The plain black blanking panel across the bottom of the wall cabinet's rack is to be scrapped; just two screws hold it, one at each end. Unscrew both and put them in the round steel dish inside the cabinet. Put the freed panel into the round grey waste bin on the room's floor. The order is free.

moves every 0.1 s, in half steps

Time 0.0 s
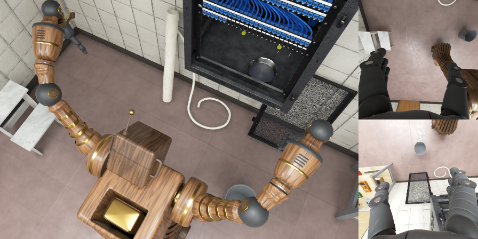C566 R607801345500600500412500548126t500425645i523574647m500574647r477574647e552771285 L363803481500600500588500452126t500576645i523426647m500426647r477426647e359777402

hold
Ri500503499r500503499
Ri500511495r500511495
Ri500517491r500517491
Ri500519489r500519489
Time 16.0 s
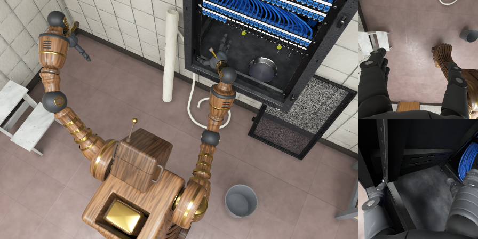C566 R530831490475540588579456542126t500423642i523599632m500568647r477599632e527875389 L363817480500600500588500452126t500576645i523426647m500426647r477426647e359792402

R505480516
R508500520t500539505i500504497r500504497
R508510520t500531503i500502498r500502498
R506510510t500529503
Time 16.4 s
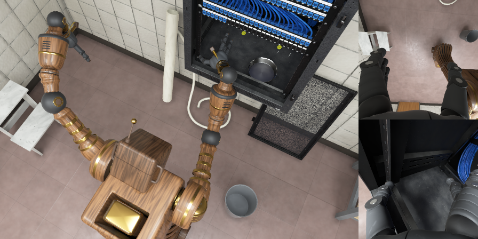C566 R530828488474539588582460542115t500436646i523602630m500568647r477602630e528873389 L362817480500600500588500452126t500576645i523426647m500426647r477426647e359792402

R502512501t500527503
R498512495t500523503i500502498r500502498
R496512494t500519503
R491508505t500512502
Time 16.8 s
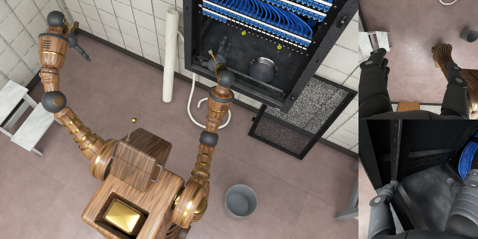C566 R528829486476538589583460539103t500447649i523601631m500568647r477601631e526877388 L362818481500600500588500452126t500576645i523426647m500426647r477426647e359792402

R486506515t500506501
R485510526t500501501
R489518532t500497500
R497526530t500493499
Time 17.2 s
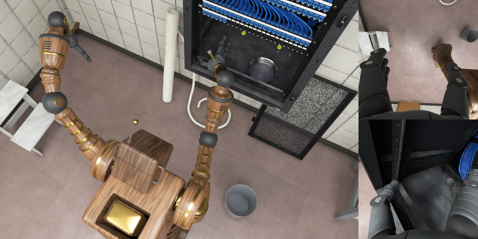C566 R527830486475538589582460540103t500447649i523601631m500568647r477601631e524877389 L364817479499600501588501452126t500576645i523426647m500426647r477426647e359792402

R505530525t500489499
R510524521t500486498
R514516516t500484497
R511506514t500484496
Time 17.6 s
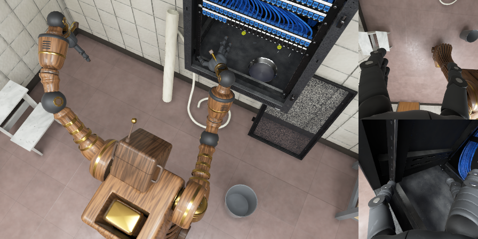C566 R529830486475538589583461539111t500440648i523601631m500568647r477601631e526878388 L362818480500600500588500452126t500576645i523426647m500426647r477426647e359792402

R500498513t500487496
R484496510t500491497
R472498506t500494498 L497500501
R474512512
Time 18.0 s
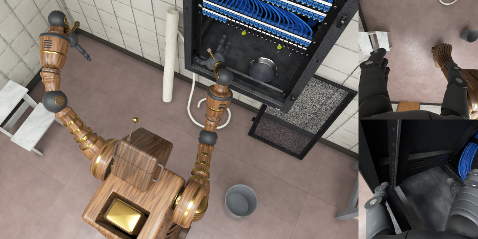C566 R526829488477538590583460538124t500427644i523601631m500568647r477601631e524876389 L363818481499600500588500452126t500576645i523426647m500426647r477426647e359792402

R490522515t500498499
R508520506t500503501
R521514495t500504501
R524502487t500506502
